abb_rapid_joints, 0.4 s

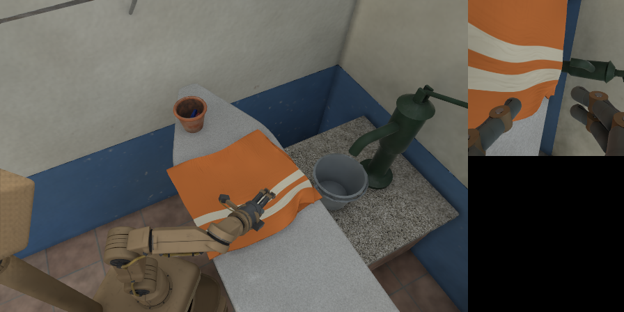R joints 67 -3 97 33 62 -83, 328 -274 983, 78 -27 -56, 52 -20 83, 45, tips 0 -30 122, 10 29 123, -10 29 123. Torso joints 227. Camera -82 -350 1791, 54 21 -82, 33 -94 -3
MoveAbsJ [67.0,-2.6,97.3,33.2,62.4,-83.2], vmax, fine, tool0;
g_MoveTo 44.9;
Set_thumb [0.0,-30.1,122.0];
Set_index [9.7,29.2,123.0];
Set_middle [-9.7,29.1,123.0];
Set_torso [226.7];

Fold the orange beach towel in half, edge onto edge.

MoveAbsJ [78.4,20.5,76.9,40.3,78.5,-107.6], vmax, fine, tool0;
g_MoveTo 45.1;
Set_thumb [0.0,-30.3,122.0];
Set_index [9.7,28.4,122.9];
Set_middle [-9.7,28.7,122.9];
